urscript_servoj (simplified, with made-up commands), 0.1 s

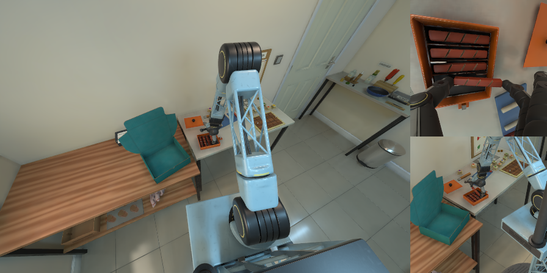R joints 3 46 0 114 16 3 -21, 730 -27 47, 30 1 -95, 95 3 30, 106, tips 0 -67 176, 30 118 163, 0 62 178, -30 115 165. Torso joints 612. Camera 15 186 919, 62 -14 -77, -22 -98 0
servoj([0.0565, 0.7991, 0.0087, 1.9871, 0.2878, 0.0570, -0.3676])
rq_move(78)
set_thumb([0.000, -0.067, 0.176])
set_index([0.030, 0.118, 0.163])
set_middle([0.000, 0.062, 0.178])
set_ring([-0.030, 0.115, 0.165])
set_torso([0.612])

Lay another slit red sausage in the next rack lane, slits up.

servoj([0.0527, 0.7936, 0.0044, 1.9844, 0.2881, 0.0698, -0.3660])
rq_move(71)
set_thumb([0.000, -0.070, 0.176])
set_index([0.030, 0.117, 0.163])
set_middle([0.000, 0.065, 0.178])
set_ring([-0.030, 0.119, 0.162])
